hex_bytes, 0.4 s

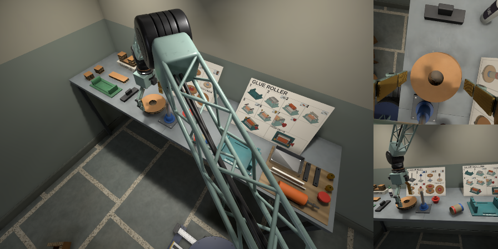R -227 795 787, 0 100 0, 55 0 84, 176. Base. Camera 864, 0 80 60, 100 0 0

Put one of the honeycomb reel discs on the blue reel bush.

8138078DB800800800000800800800
